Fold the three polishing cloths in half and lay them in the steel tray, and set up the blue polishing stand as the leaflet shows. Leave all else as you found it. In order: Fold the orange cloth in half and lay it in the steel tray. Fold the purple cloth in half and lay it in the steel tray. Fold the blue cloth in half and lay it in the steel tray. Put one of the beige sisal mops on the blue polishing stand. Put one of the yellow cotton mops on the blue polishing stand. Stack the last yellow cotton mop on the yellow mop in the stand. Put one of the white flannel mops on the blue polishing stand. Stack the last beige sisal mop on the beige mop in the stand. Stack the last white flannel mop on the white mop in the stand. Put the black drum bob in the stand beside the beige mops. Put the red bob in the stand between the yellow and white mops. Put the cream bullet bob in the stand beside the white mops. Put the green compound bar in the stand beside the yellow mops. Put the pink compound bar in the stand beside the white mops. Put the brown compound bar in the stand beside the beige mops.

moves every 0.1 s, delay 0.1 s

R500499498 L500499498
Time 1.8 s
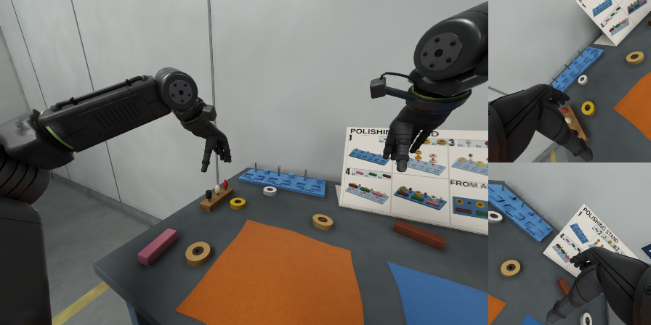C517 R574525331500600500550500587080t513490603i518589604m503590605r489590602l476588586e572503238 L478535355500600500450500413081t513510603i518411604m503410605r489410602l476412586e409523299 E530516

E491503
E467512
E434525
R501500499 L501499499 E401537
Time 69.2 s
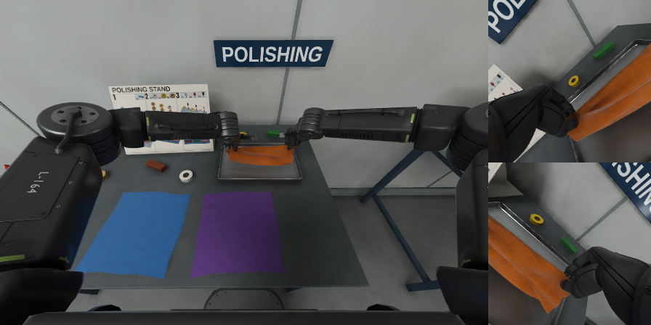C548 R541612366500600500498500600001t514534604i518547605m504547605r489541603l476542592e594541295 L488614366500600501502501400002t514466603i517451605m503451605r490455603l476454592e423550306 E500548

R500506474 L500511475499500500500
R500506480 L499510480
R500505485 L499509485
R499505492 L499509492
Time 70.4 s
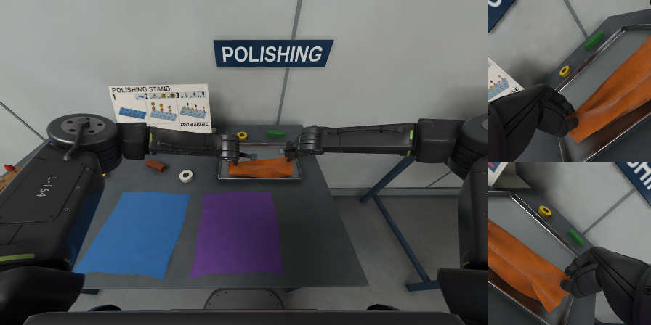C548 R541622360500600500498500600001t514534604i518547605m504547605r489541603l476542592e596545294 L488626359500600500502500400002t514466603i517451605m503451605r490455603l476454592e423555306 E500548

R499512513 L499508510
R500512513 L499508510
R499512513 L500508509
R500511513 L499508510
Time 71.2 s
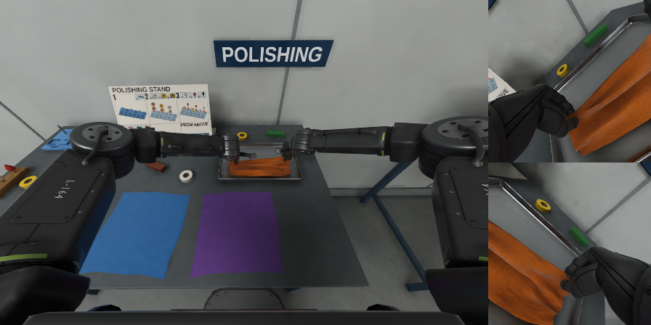C548 R541631370500600499498501600001t514534604i518547605m504547605r489541603l476542592e589551299 L488633366500600500502500400002t514466603i517451605m503451605r490455603l476454592e427560306 E500548

R500510514 L499506510
R499510514 L499507510
R500510514 L499507510
R499509513 L499507509
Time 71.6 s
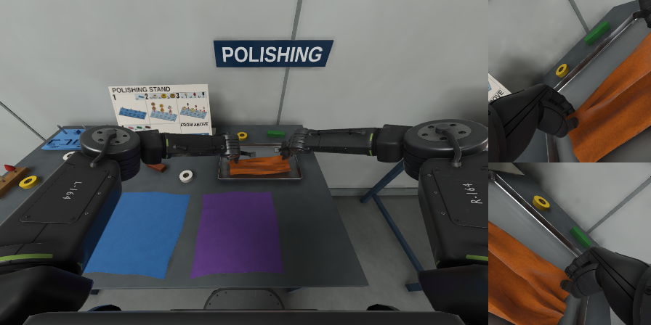C548 R541635375500600499498501600001t514534604i518547605m504547605r489541603l476542592e585554302 L488636370500600500502500400002t514466603i517451605m503451605r490455603l476454592e429562307 E500548

R500507512 L499506508
R500505509e487504506 L499505507
R500503507e489502505 L500503505
R500502504e492504504 L500501503
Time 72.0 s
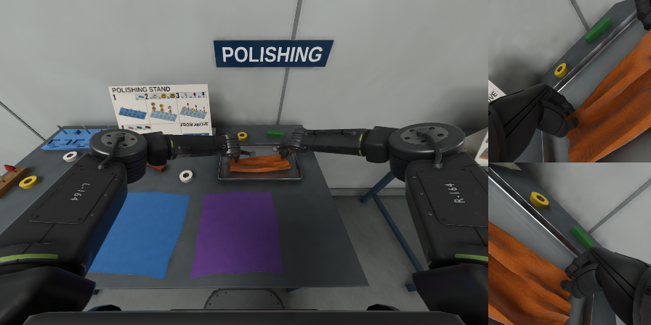C548 R540638380500600499498501600001t514534603i518547605m504547605r489541603l476542592e582557303 L488638373500600500502500400002t514466603i517451605m503451605r490455603l476454592e432565307 E500548

Re496504502 Li500507498e505499501
hold
L499499499
Lm500504499r500501500
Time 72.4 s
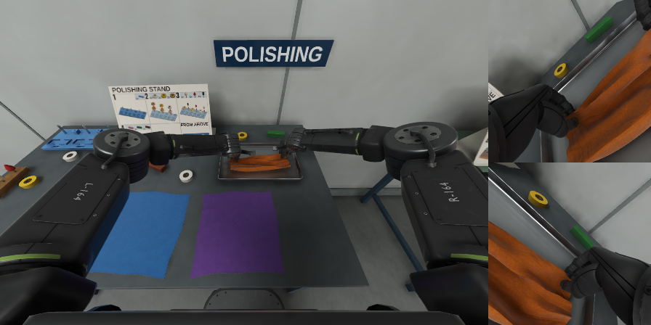C548 R541638381500600500498500600001t514534603i518547605m504547605r489541603l476542592e580557304 L488638375500600500502500400002t514466603i517451605m503451605r490455603l476454592e433564307 E500548

hold
R500501499 L499502499499500500500
R500503499 L499503499l501501500
L499503498
hold
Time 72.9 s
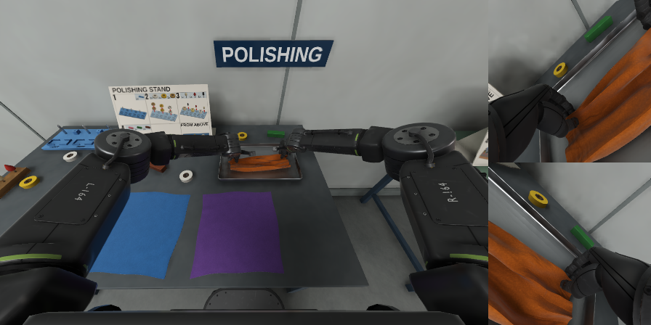C548 R540639381500600500498500600001t514534603i518547605m504547605r489541603l476542592e580558304 L488639375500600499502499400002t514466603i517451605m503452605r490456603l477455592e433565307 E500548

L499501499
hold
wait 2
R500501501t500508497i499493498m500497499r500501500l500502500 L499501503t500494498i500506498m500502499r500499500l499498500
R500501504t499500499i499500499m500502499r500507500l499506500 L499501506t499503501i500499500m500496500r499493500l499492501
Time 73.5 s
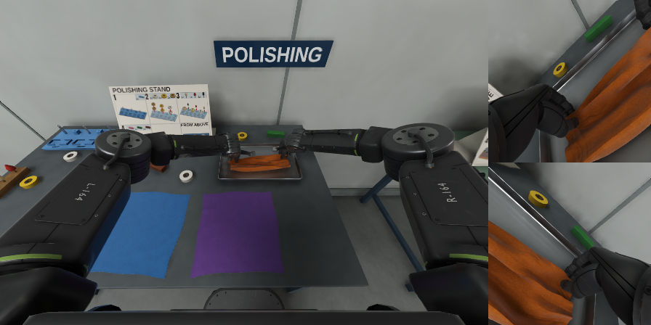C548 R540639382500600500498500600001t514534603i518547605m504547605r489541603l476542592e580558304 L488639375500600499502499400002t514466603i517451605m503452605r490456603l477455592e433565308 E500548

Rt498491501i499507500m500507500r500511500l499511500 L499501506t498512502i500491500m500490500r500486500l499488500
Rt498489501i499509500m500509500r500514500l500512500 Lt498515502i500489500m500488500r500484500l501488500
Rt498488501i500509500r500509500l501509500 Lt498516502i500489500r500490499l501492500
Rt499490501i500505500r500505500l501506500 Lt499514501i500495500r500495499l501493500
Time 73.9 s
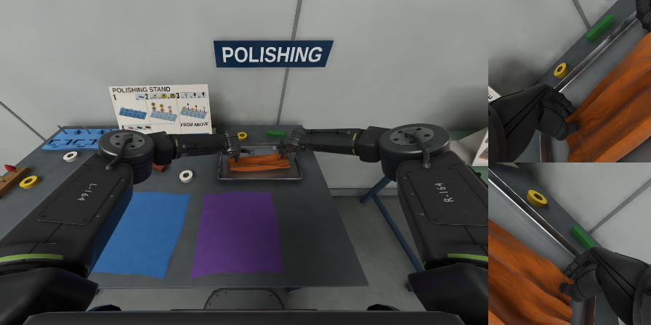C548 R541639383500600500498500600014t513527604i517554605m504555605r489554602l476554592e579559305 L487639377500600499502499400019t513474604i518442605m503442605r489442603l477443592e435565308 E500548

Rt499491501i500502500 Lt499513500
Lt499510500r500499500l500497499
Ri500499500
hold
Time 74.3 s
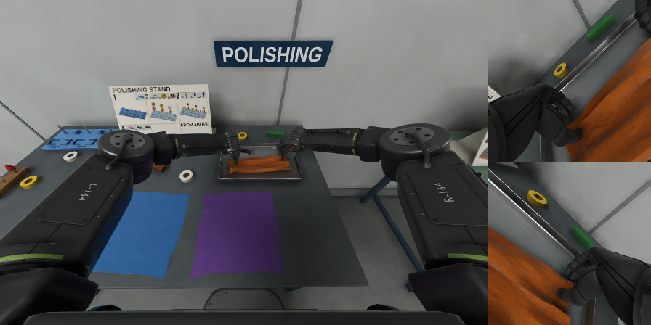C548 R541639383500600500498500600024t513520604i517557605m504557605r489557602l476558592e579559305 L487639377500600499502499400034t513485604i518439605m503439605r489439602l477438592e435565308 E500548

Lt499503501
Rt499499501 Lt500502501
R499501500t499493500i500506500m500506500r500506500l500507500 L500502500t500509500i500493500m500493500r500493500l500493500
R499501502t499488500i500509500m500509500r500509500l500510500 L500502504t500516499i500487500m500487500r500488500l500487500
R499501504t499488499 L500502506t500518499i500488500m500487500r500487500l500488500
Rt500491499 Lt500514499r500492500
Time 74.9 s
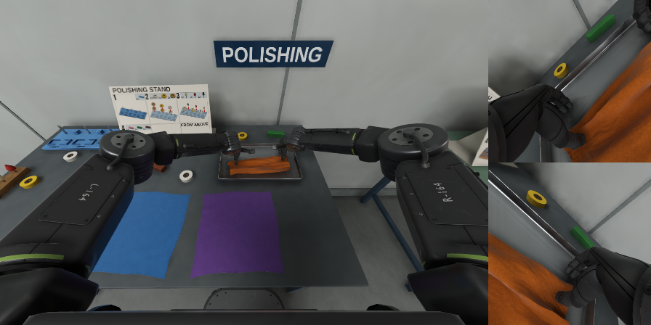C548 R540639384500600500498500600037t512513605i518563605m504563606r489563603l476566592e579559305 L487639378500600499502499400053t513496604i518430605m503430605r489430602l477427592e435566308 E500548

Lm500497500
Rt500498500 Lt499502499i500499500
R500500498 Lt499499500
Rt500502501 Lt499497500
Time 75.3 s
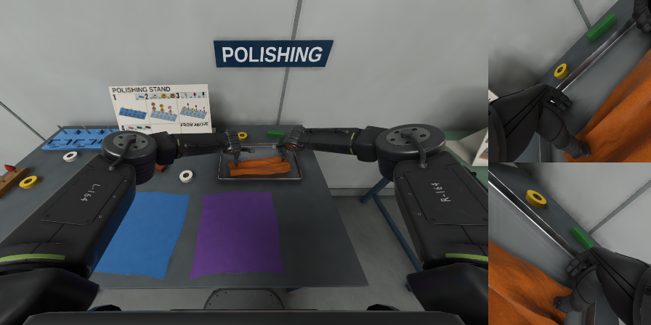C548 R540639384500600500498500600046t512507604i518565605m504566606r489566603l476568592e578559305 L487639379500600499502499400067t513505603i518426605m503425605r489425602l477424591e436566308 E500548

Rt500503501 Lt499495501
Rt500503501 Lt500494501
Rt500504500 Lt500494501
Rt500504500 Lt500497501i500497500m500497501r500497500l500497499
Rt500505500 Lt500504500i500491500m500491500r500491500l500493497
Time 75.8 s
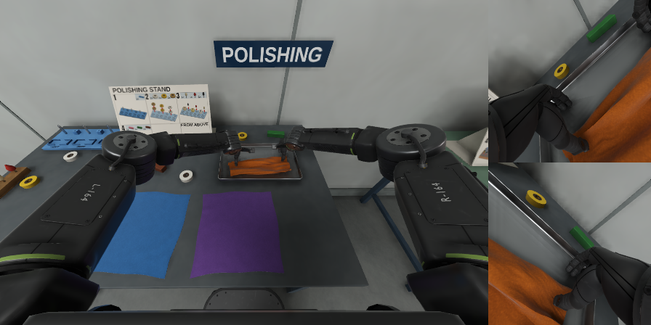C548 R540639384500600500498500600043t513509605i518565605m504566606r489566603l476568592e578559305 L487639379500600499502499400062t513500604i518425605m503425605r489425602l477424591e436566308 E500548

Lt500512499i500487499m500485500r500487500l500489495
Rt499504500 Lt500513497i500489499m500485499r500491500
Rt499504500 Lt500511496m500488499r500494500
L500501499500500500500m501492499r500497500
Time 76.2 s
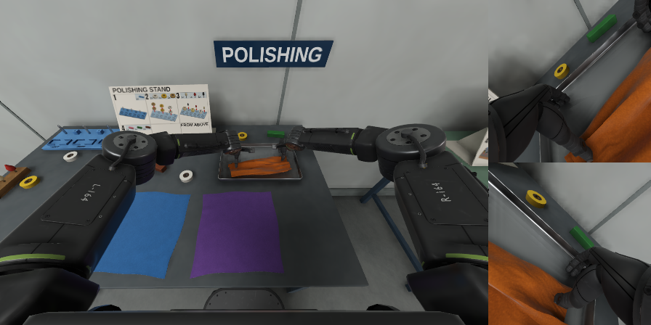C548 R540639384500600500498500600041t513512605i518565605m504566606r489566603l476568592e578559305 L487640379500600499502499400081t513512603i518412604m503410605r489413602l477413586e436566308 E500548

Rt500504499 Lt500501500
Rt500503499 Lt500497502m500499500
Lt500496502m500501500
Lm500503500
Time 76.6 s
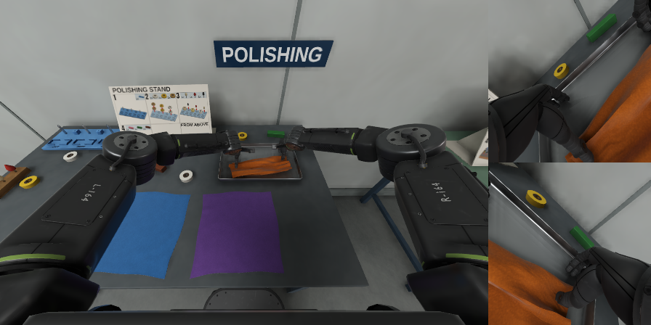C548 R540639384500600500498500600038t512515604i518565605m504566606r489566603l476568592e578559305 L487640379500600499502499400081t513513602i518411604m504404604r489410602l477413586e436566308 E500548

Lt500497501m500504501
Rt500500501 Lt500497501m500504501
Rt500499501 Lm500504501
Lm500505501
Rt500499500
Rt500499500 Lm500504501
Rt500498500
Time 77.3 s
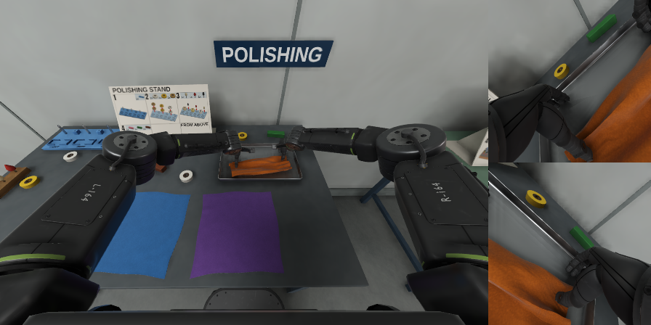C548 R540639384500600500498500600039t512514604i518565605m504566606r489566603l476568592e578559305 L488640379500600499502499400081t513510603i518411604m503411605r489410602l477413586e436566308 E500548

hold
Lm499504500
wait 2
Rt500498500 Lm500502501
hold
Lm500501501
Lt500498500
Rt501498500
Lm501500500
hold
Lt500499500
hold
Rt500499501 Lt500499500m501499501
Lt500499500
Lt500499500
Lt500499500
Rt500499500 Lt500502500m500499500
Lt500503500
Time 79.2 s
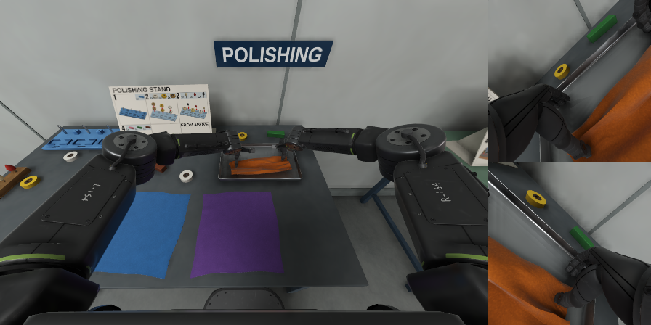C548 R540639384500600500498500600040t513513605i518565605m504566606r489566603l476568592e578559305 L487639379500600499502499400081t513507603i518411604m504411606r489410602l477413586e436566308 E500548

Lt500503500m500498499
Lt500502500
Rt501500500
hold
hold
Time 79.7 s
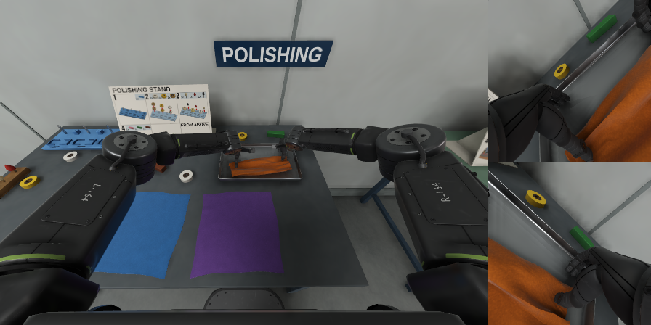C548 R540639384500600500498500600040t513513605i518565605m504566606r489566603l476568592e578559305 L487640379500600499502499400081t513511603i518411604m503410605r489410602l477413586e436566308 E500548

R500494499t500498500i500502500m500502500r500503500l500502500 L500493498t500496501i500507501m500505500r500504500l500503502
R500487498t500497500 L500486497t500490501i500513501m500511500r500510500l500507504
R500478493i500502500 L499476492501500500500t500489501i500514500m500513500r500512500l500509504
R500473486t500499500 L499471485t500487500i500512500m500513500r500511500l500510504
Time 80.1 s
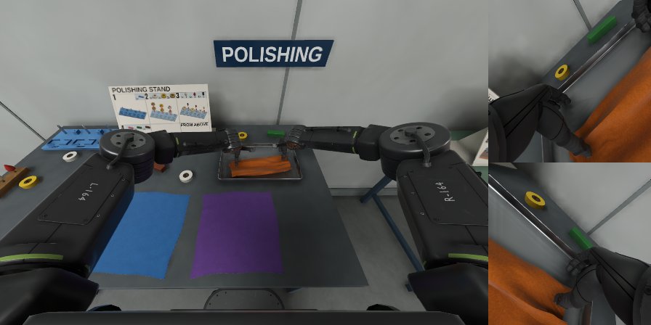C548 R541637384500600500499500600043t513511605i518567605m504567606r489568602l476570592e578558304 L488637378500600499502499400072t513504604i518421605m503418605r489417602l477417589e435565307 E500548

R500473477e517479492 L498472476t500488500i500505500m500512500r500512500l500509502
R500477471 L498476470t500495500i500506500m500505500r500506500l500508501e481482498
R501481468t500501500 L498481466t500494500m500505500r500505500e481484497
R501483467 L499483465i500502500m500501500r500503500e484484497
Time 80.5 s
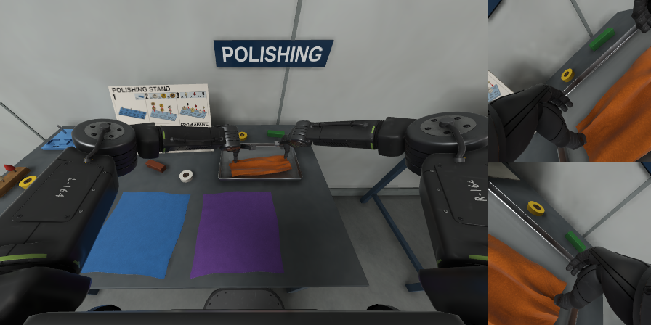C548 R541628377500600500498500600044t513510605i518567605m504567606r489568602l476570592e585551302 L487628371500600500502500400050t513493604i518431605m503429605r489429602l477429592e429558307 E500548

R502485469 L499485467t500491500i500503500m500502500
R501487472 L498487470t500499500i500501500m500500501
R501489477 L498490475t500496500i500503500m500502500
R500492482 L498492481t500502500i500499500m500501500
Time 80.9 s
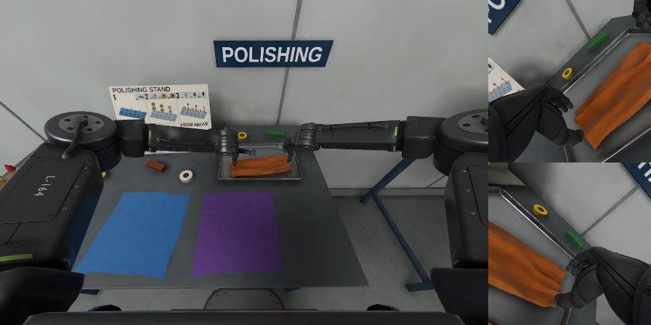C548 R542623367500600501498499600044t513511605i518567605m504567606r489568602l476570592e592546297 L487623360500600500502500400042t513487604i518433605m504431606r489432602l477430591e423554306 E500548

R500495489 L499495488
hold
L500499498500500500500
Lt500501500
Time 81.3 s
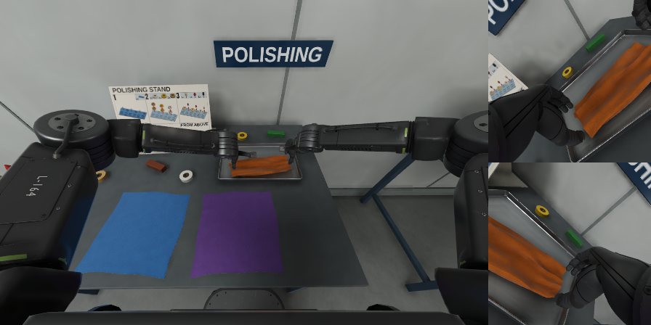C548 R542622363500600500498500600044t513511605i518567605m504568606r489568602l476570592e595545295 L487622356500600500502500400043t513488604i518433605m504432605r489432602l477430591e420552305 E500548

hold
Rt500503500i500497500m500497500r500497500l501498500 Lt500497500i500503500m500503500r500503500l500504500
R499502505500499500500t500505500i500495500m500495500r500495500l501496500 L500502503500499500500t500495500i500505500m500505500r500505500l500505500
R499505512500498500500t500505500i500495500m500495500r500495500 L501505509500497500500t500499500i500501500m500501500
R498510521500497500500i500499500m500499500r500496500l500496500 L501510517500495500500t500494500i500503500m500501500
R498513528501496500500t500507498i500496499m500498499 L502513522500494500500t500499500m500502500
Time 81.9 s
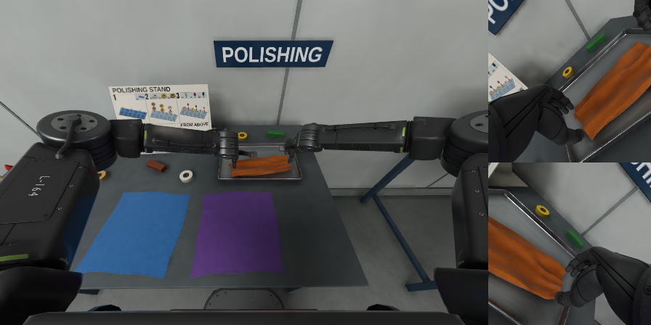C548 R542622365500600500497500600036t513515605i518563605m504563606r489564603l477566592e594546296 L487622358500600500503500400037t513485605i518436605m504436605r489436602l477435591e421553305 E500548

R498515531501495500500t500502500i500499500m500499500 L502515524500493500500t500497500i500502500m500502500e521510505
R498515532501495500500t500505499i500497500m500497500 L502516525501492500500t500501500m500502500
R498518529501496500500t500498500i500501500m500499500 L501519523501493500500
R498521525501497500500t500498500 L501522519501494500500
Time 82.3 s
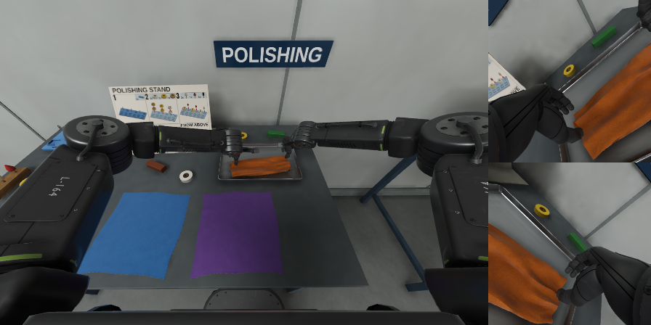C548 R541628375500600499492501600029t513519604i517561605m504562605r489562603l477564592e588550300 L488628366500600499511499401033t513483605i518438605m504437605r489436602l477435591e428557307 E500548

R498521516i500501500m500501500 L501520512
R499518507 L500517505
R499514501e491509504 L500514500
R500511499 L499511499
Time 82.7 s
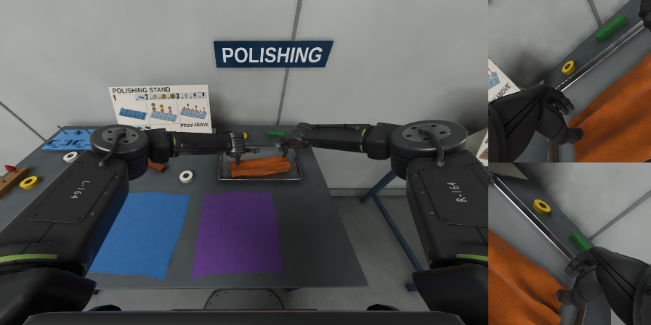C548 R540635382499600500489500599031t513518604i518562605m504561605r489562603l477564592e581556303 L488635371500600499516499401034t513484605i518438605m504438605r489436602l477435591e433563307 E500548

R500509499 L499510499
R499508499 L499509499
R500506498 L500507499
R500503498
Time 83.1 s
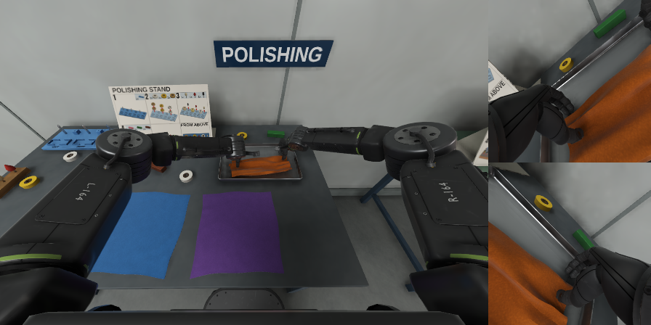C548 R541638383499600500489500599031t513518604i518562605m504562605r489562603l477564592e580558304 L488639371500600500516500401034t513484605i518438605m504438605r489436602l477435591e434565307 E500548

hold
hold
Rt500498501
Rt500501501i500498500m500497500r500496500l500498500 Lt500497500i500502500m500503500r500503500l500504500
Rt500504500i500496500m500495500r500494500l500496500 Lt500495500i500505500m500505500r500505500l500506500
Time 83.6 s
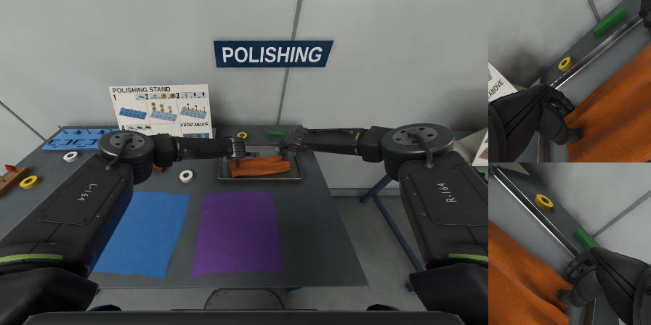C548 R541639383500600500489500599031t513518604i518562605m504562605r489562603l477564592e580558304 L488639372500600500516500401034t512484604i518438605m504438605r489436602l477435591e435566308 E500548

Rt500504500i500496500m500495500r500494500 Lm500505500r500505500
Rt500505500i500496500m500495500r500494500l500496500 Lt500495500i500505500m500505500r500506500l500505500
Rt500504500i500496500m500495500r500494500l500495500 Lt500496500i500505500m500505500r500506500l500505500
Rt500504500i500496500m500495500r500494500l500495500 Lt500496500i500505500m500505500r500506500l500505500
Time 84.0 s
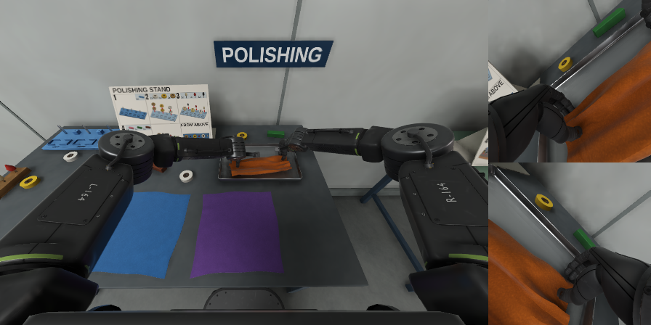C548 R541639383500600500489500599023t513521604i517557605m504556605r489555603l477560592e580558305 L488639372500600500516500401025t512480604i517443605m504443605r489442602l477441592e435566308 E500548

Rt500504500i500496500m500495500r500494500l500495500 Lt500495500i500505500m500505500r500506500l500505500
Rt500504500i500496500m500495500r500494499l500494500 Li500505500m500505500r500506500l500505500
Rt500505500i500496500m500495500r500494499l500494500 Lt500495500i500505500m500505500r500506500l500505500
Rt500505500i500496500m500495500r500494500l500494500 L499501499t501494500i500505500m500506500r500506500l501505500
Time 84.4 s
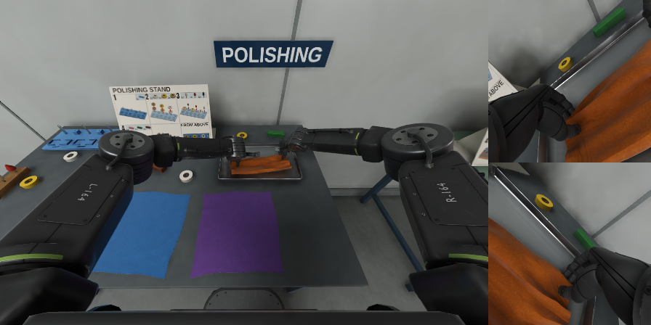C548 R541639383500600500489500599013t512525605i517552605m504550605r489548602l477553592e580558305 L488639372500600500516500401015t512477605i517448605m504449606r489450603l476448592e435566308 E500548

Rt500505500i500495500m500495500r500495500l500494500 Lt501493500i500506500m500506500r500506500l501505500
Rt500506500i500495500m500494500r500495500l500494500 Lt500492499i500507499m500506499r500506499l500505500
Rt500507499i500495500m500494499r500495500l500494500 Lt500497499i500508499m500507499r500506499l500505500
Rt500505499i500494500m500493499l501494499 Lt500497499i500508499m500508499r500505500l500505500
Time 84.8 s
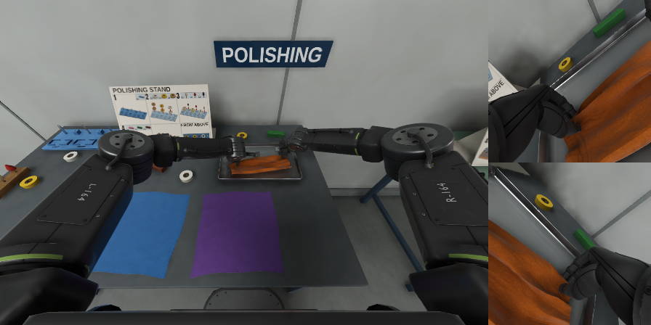C548 R541639383499600500489500599006t513528605i518548606m504546606r489541602l476546592e580558305 L488639372500600500516500401009t512475606i518452606m504453607r489457603l477454592e435566308 E500548

Rt500503499i500493499m500493498 Li500508498l500505500
Ri500492498m500496498 Lt500492498i499504499m500503498
Rt500508498i500495498m500496497 Lt501486497i499505498m500503497
Rt501514497i499494498m501495498 Lt501482495i499507497m500504497
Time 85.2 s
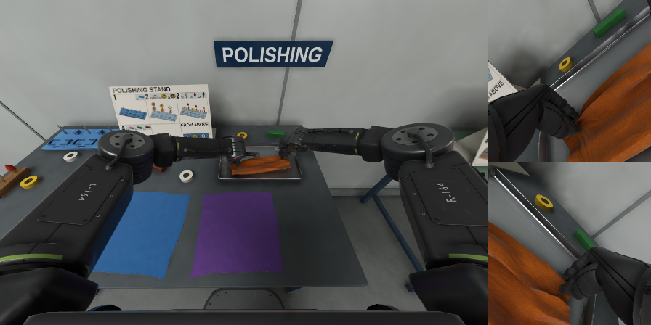C548 R540639383499600500489500599004t513526606i518544606m503543607r489538602l477540591e580558305 L488639372500600500516500401006t513476605i518457606m503457607r489461603l476460592e435565308 E500548

Rt501518494i499493497m501494497
hold
Rt501518495i499492497
Ri499494498
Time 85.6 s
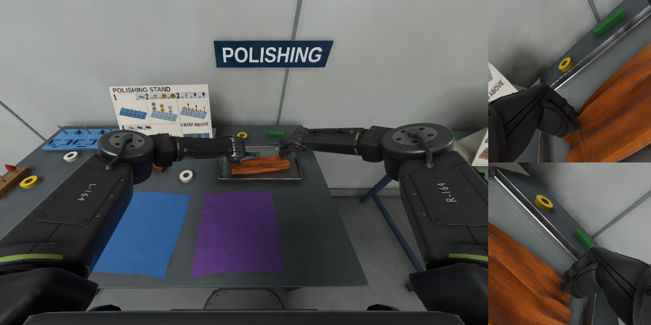C548 R540639383499600500489500599000t513530605i518542605m504542606r489538602l477540591e580558305 L488639372500600500516500401003t513472605i518456606m503457606r489461603l476460592e435565308 E500548

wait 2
R501500499t501515495i499492497m500493497 L499499500
R501497499t501516494 L499496500t501485495i499509497
R500492499 L499491500500501500500m501505498
R500487498 L499487500e498492501
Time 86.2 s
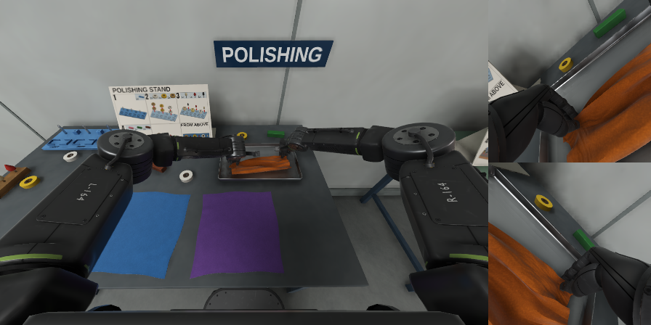C548 R541638383500600500489500599000t512531605i518543606m503542606r489538602l477540591e580558304 L488638372500600500516500401001t513470605i518457606m503458606r489461603l476460592e434565307 E500548

R500484498 L499484500e499489501
R499483498 L500484500500501500500
R499487498 L500486500
R499491499 L499490500
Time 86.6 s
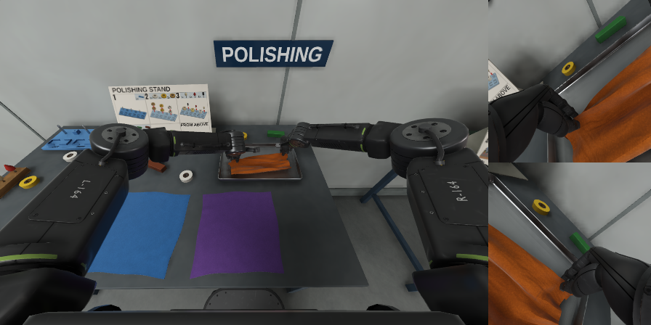C548 R541633383500600500489500599000t512531605i518543606m503541606r489538602l477540591e581555304 L488633372500600500515500401001t513471605i518457606m503458606r489461603l476460592e433562308 E500548

R499495499 L499495500
R500497499
hold
hold
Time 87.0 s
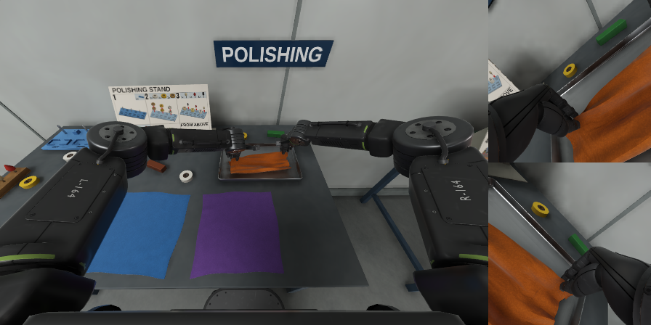C548 R541632383500600500489500599000t512531605i518543606m503541606r489538602l477540591e582554303 L488632372500600500515500401001t513471605i518457606m503458606r489461603l476460592e433560308 E500548

hold
hold
R499495499 L499494501501501500500
R499489500502501500500 L499489504502502500500
R499482502503502500500 L499482507503503500500
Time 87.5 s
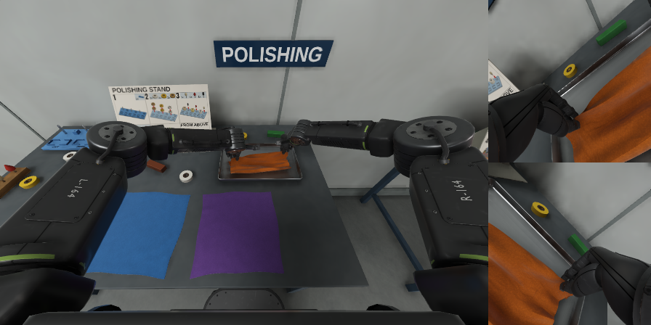C548 R541631383500600500489500599000t512531605i518543606m503541606r489538602l477540591e582554303 L488631373500600500514500401001t513471605i518457606m503458606r489461603l476460592e433560308 E500548

R500477503504502500500 L499478510504503500500
R500475504504502500500e500487499 L499475512505503500500
R499475505505503500500 L499475513505504500500
R499476506507503500500 L498476515507504500500
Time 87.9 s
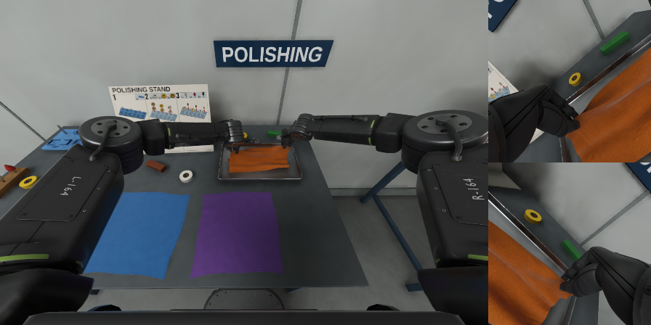C548 R541623384499600505492495600000t512531605i518543606m503541606r489538602l477540591e583550302 L488624377499600505510505401001t513471605i518457606m503458606r489461603l476460592e432557308 E500548

R498478507509503500500 L498478517509504501500e501491501
R498480508512502500500 L497480518513503501500
R498483509514502500500 L498482519515503501500
R498486509515502501500 L497486518515503500500
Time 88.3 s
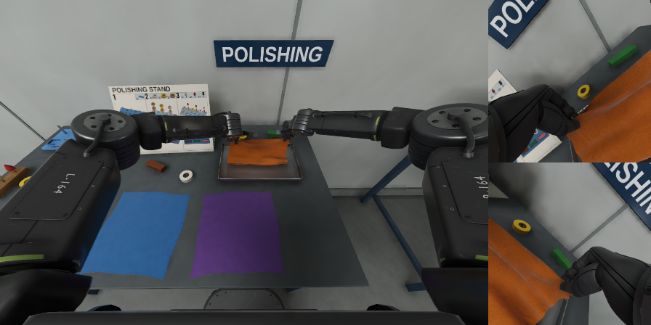C548 R540616388500599516495484599000t512531605i518543606m503541606r489538602l477540591e584547302 L487616383499599517506517402001t513471605i518457606m503458606r489461603l476460592e432554308 E500548

R498488509514502501500 L497489517513503500500
R498491507511502501500 L497491514511503500500
R498493505509501500500 L497493511508502500500
R499496502505501500500 L498495506506501500500
